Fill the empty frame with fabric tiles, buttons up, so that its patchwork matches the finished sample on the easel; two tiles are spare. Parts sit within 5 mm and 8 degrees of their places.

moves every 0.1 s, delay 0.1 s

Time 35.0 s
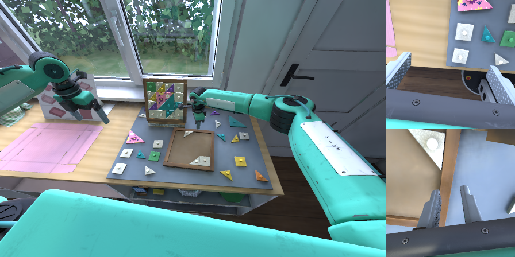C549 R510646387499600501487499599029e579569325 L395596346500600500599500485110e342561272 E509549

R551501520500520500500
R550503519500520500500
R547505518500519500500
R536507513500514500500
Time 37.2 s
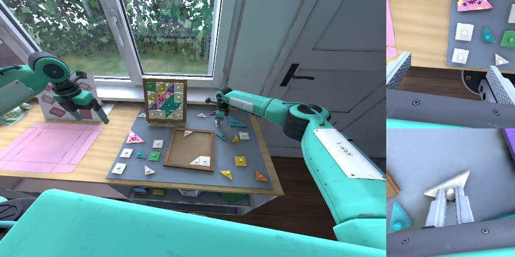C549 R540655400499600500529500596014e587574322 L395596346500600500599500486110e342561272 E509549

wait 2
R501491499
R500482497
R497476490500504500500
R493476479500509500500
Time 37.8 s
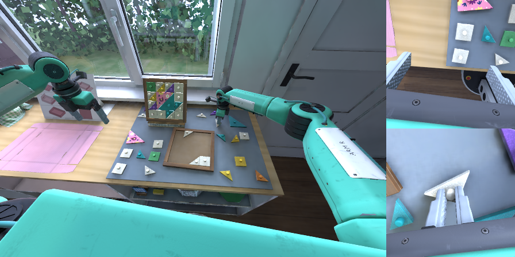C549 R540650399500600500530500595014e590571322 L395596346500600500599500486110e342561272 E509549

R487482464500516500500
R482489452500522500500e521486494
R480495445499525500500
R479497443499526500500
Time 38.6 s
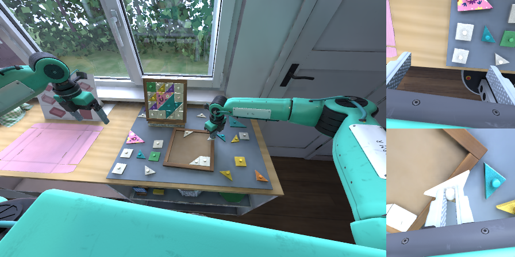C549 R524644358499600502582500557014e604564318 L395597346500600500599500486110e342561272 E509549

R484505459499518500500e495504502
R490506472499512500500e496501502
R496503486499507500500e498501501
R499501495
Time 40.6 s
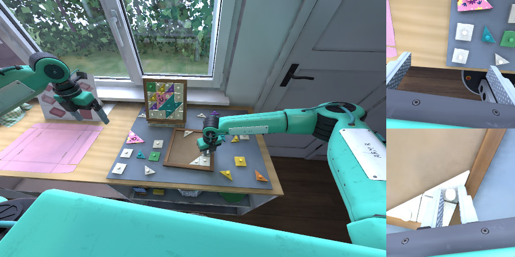C549 R518653342500600501594500535021e603568318 L395597346500600500599500486110e342561272 E509549

R500491499
R501485500500501501508
R506483505500506500500
R513485513500513500500
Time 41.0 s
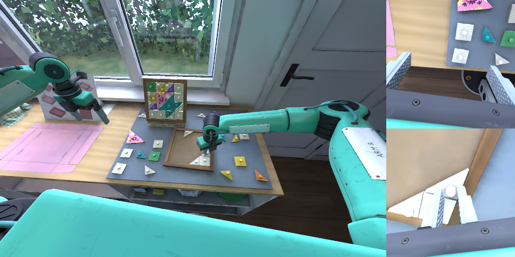C549 R518649342499600501594500534029e604566317 L395597346500600500599500486110e342561272 E509549

R520490524500522500500
R527497532500530500500
R532501537500535500500
R533502539500536500500
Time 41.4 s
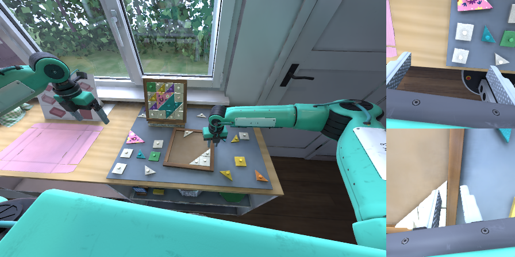C549 R527646354500600501600500498029e609566315 L395597346500600500599500486110e342561272 E509549

R532503538500535500500e505502497
R530505535500533500500
R523506527501525499500
R515507517501516499500
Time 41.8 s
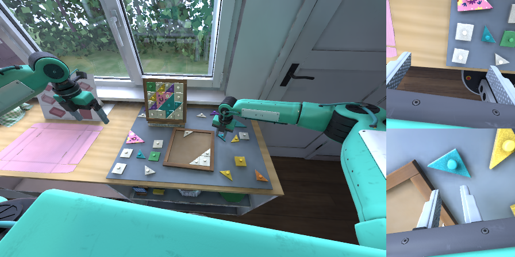C549 R540648370499600500586500449029e611567314 L395596346500600500599500486110e342561272 E509549

R508504508501508500500
hold
R500499499500500500500
hold
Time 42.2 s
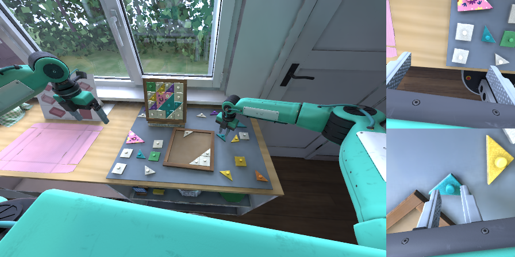C549 R543650374500600501580501440029e610568314 L395596346500600500599500486110e342561272 E509549

hold
R501505499
R501510498
R500512498
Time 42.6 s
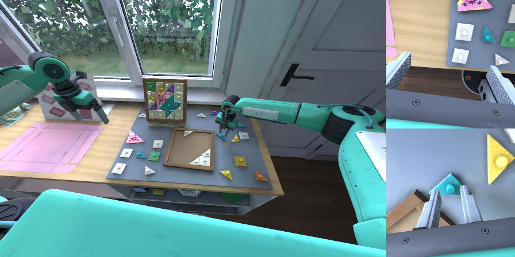C549 R543651374500600500580500440029e610569314 L395596346500600500599500486110e342561272 E509549

R500510499
R501506499
hold
hold
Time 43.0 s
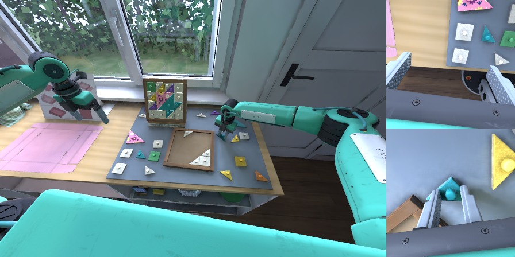C549 R543655373500600500580500440029e609571314 L395596346500600500599500486110e342561272 E509549

R501499499501500500480
hold
hold
hold
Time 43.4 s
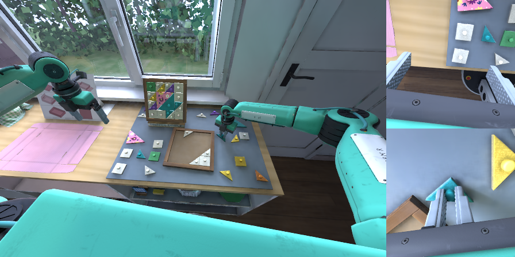C549 R543655373500600501580501440014e609571314 L395596346500600500599500486110e342561272 E509549

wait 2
R500491499
R500482498500499500500
R496477495500493500500
R490477491500485500500
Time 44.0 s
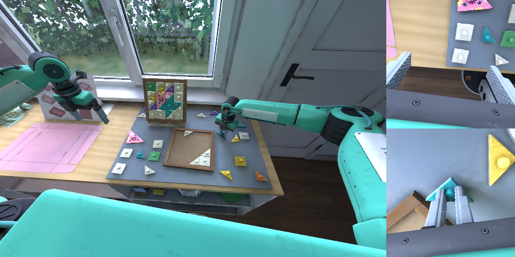C549 R542649373500600501583501444014e610568314 L395596346500600500599500486110e342561272 E509549

R482482485500474500500
R475489478499464500500
R471494475500458500500e488495507
R470498475500456501500e487496507
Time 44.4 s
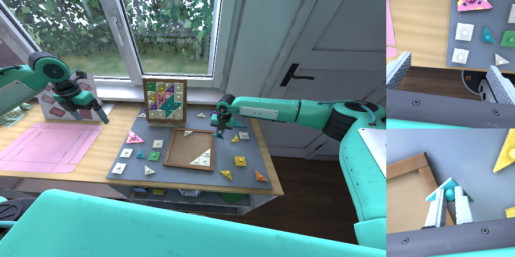C549 R532644365500600501600500490014e608564316 L395596346500600500599500486110e342561272 E509549

R470501474500456501500
R470502474500457500500
R471503475500458500500
R473503477500460501500
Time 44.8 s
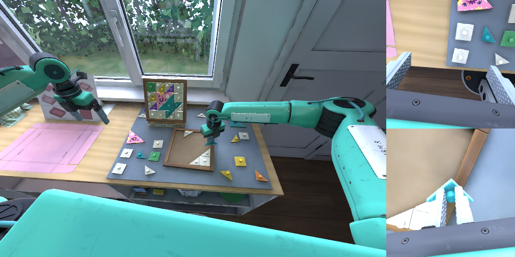C549 R519645354500600501585499553014e602565319 L395597346500600500599500486110e342561272 E509549

R479504481500469501500
R487504487500480500500
R494502493500490500500
hold
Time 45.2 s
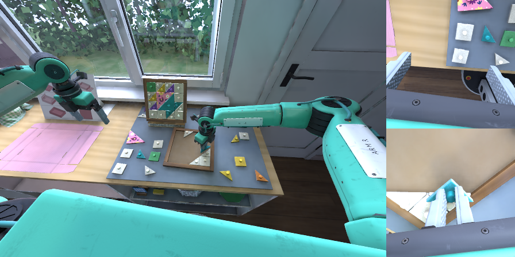C549 R512647348499600501562500578014e598566320 L395597346500600500599500486110e342561272 E509549

hold
R501506500
R500512500500499500500
R500513499
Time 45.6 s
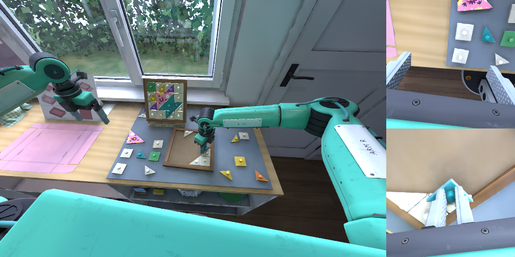C549 R512650349499600501562500579014e597567320 L395597346500600500599500485110e342561272 E509549

R501510499
R502507498
R502505498
R503507498
